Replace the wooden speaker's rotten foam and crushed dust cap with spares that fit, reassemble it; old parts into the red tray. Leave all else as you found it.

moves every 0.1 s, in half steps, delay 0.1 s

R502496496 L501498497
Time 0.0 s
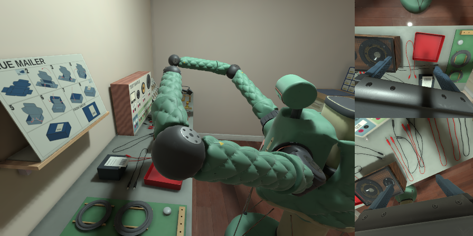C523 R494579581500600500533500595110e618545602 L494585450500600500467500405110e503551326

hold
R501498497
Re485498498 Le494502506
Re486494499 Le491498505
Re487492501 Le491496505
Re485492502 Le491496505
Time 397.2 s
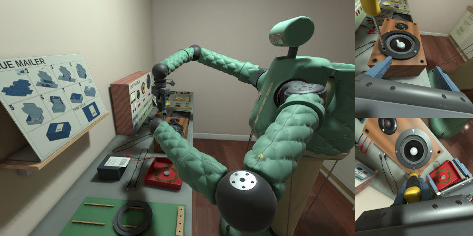C523 R476586488500600500568500427029e536509598 L495614468530553579593500464110e537570313

R503502501500612500500
R503502501500610500500e498478480
R504502502500612500500
R504502502501612502500
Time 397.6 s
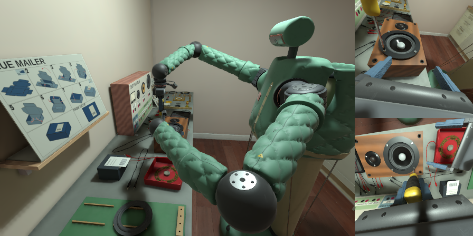C523 R476586488500600500491500400029e537503595 L495614468530553579593500464110e537570313

R504502502501610502500e497474476
R504502502500612500500
R503502501500612500500
R503502501500606500500e497474472
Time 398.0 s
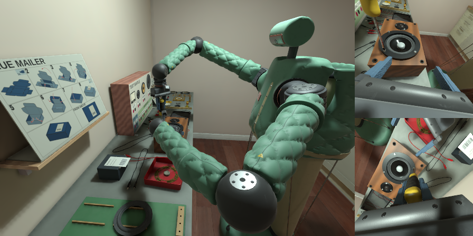C523 R476586488500600500419500441029e539495592 L495614468530553579593500464110e537570313

R504494502500568500500
R504486502500514500500
R504484502500456500500
R504490502500410500500
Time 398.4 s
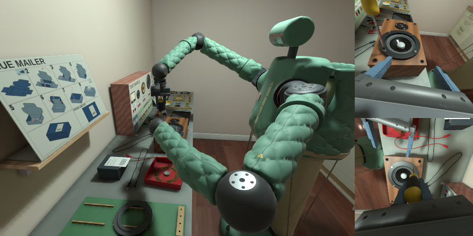C523 R476585488500600501402500480029e540491590 L495614468530553579593500464110e537570313

R504496502500392500500
R504498502500392500500e482548508
R504498502500392500500
R503496501500390500500e484540505
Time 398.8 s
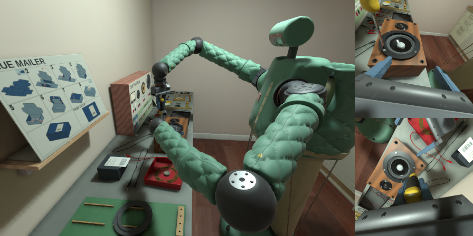C523 R476584488500600501438500422029e539497593 L495614468530553579593500464110e537570313

R501496502500390500500
R504498502500392500500
R504498502500390500500e486542504
R502496503500394500500
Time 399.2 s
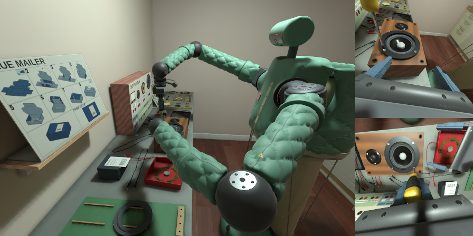C523 R476584488499600501516501401029e537505596 L495614468530553579593500464110e537570313

R502496503500394500500e488534500
R503498501499390498500
R503498501500392500500
R501496502500392500500e488534500
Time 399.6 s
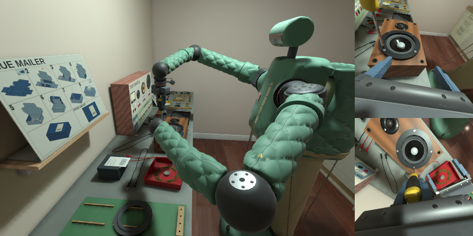C523 R476584488499600500588500453029e536512599 L495614468530553579593500464110e537570313

R502498503500392500500
R503496501500390500500e488532495
R503498501500392500500
R503496501500390500500e489528493
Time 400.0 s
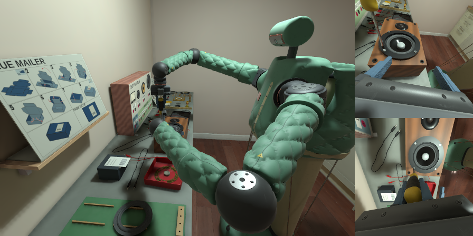C523 R476584488499600500597501523029e535516600 L495614468530553579593500464110e537570313

R503498501500394500500
R503498501500392500500
R503496501500392500500e489526493
R503496501500390500500
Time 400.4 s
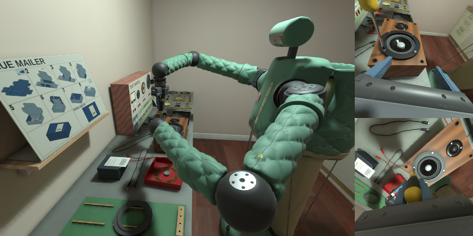C523 R476584488500600499540501592029e534522600 L495614468530553579593500464110e537570313

R503498501500392500500
R504506502502428499500
R502510503500474500500
R503510501e494510494
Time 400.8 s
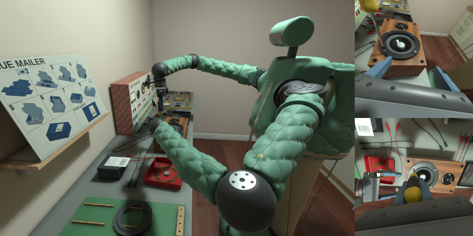C523 R476585488500600500480500598029e534525600 L495614468530553579593500464110e537570313

R503502501500504500500
R503502501500538500500
R503502501500582500500
R504502502498606501500e498492492
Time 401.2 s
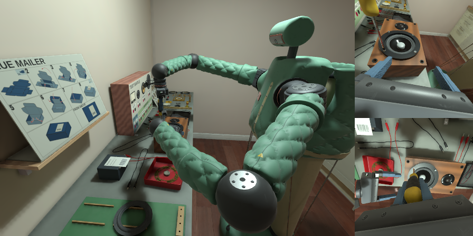C523 R475586488500600500497500600029e534524600 L495614468530553579593500464110e537570313

R504502502498612501500
R504502502498612501500
R503502501500612500500e497488490
R503502501500614500500
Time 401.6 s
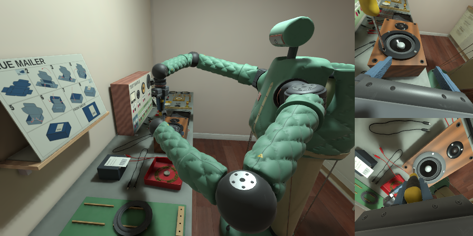C523 R476586488500600500564500577029e534521600 L495614468530553579593500464110e537570313

R503502501498612501500
R504502502498614501500e499490494
R504502502498612501500
R504502502498614501500e497482488
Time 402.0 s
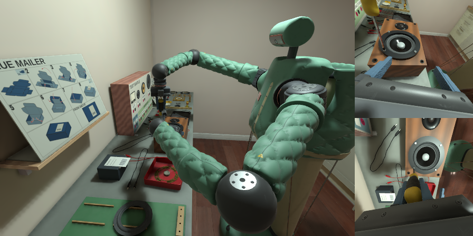C523 R476586488500600500600500494029e535515599 L495614468530553579593500464110e537570313

R504502502500614500500
R503502501500614500500
R503502501501614502500e497482483
R504502502501610502500
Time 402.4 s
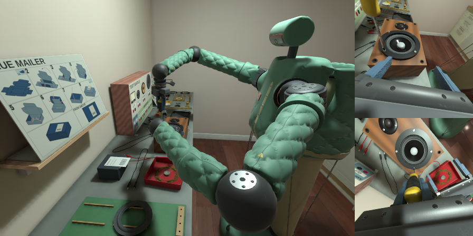C523 R476586488500600500561501420029e536509597 L495614468530553579593500464110e537570313

R504502502498612501500
R504502502498612501500e497480483
R503502501500612500500
R503502501501612502500
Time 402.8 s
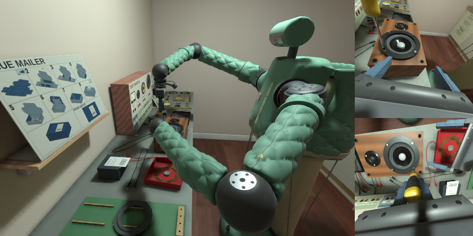C523 R476586488500600500482500402029e537503595 L495614468530553579593500464110e537570313

R503502501500612500500e498476478
R502502503500612500500
R504502502500614500500
R504502502500610500500
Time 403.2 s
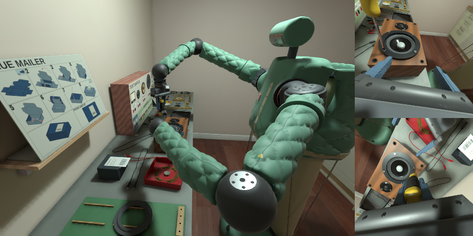C523 R476586488500600500415500448029e539496592 L495614468530553579593500464110e537570313

R504502502500578500500
R503502501500534500500
R504502502500510500500
hold
